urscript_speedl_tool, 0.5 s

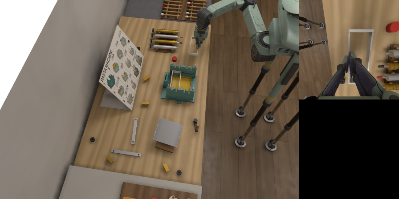R 290 1314 1236, 0 100 0, -98 0 19, 3. Base. Camera 1387, -2 85 53, 100 2 0

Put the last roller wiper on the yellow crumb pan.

speedl(in_tool([0.143, 0.004, -0.161, 0.00, 0.00, -0.02]), a=5)
rq_move(255)
set_base([0.000, 0.000, 0.000])
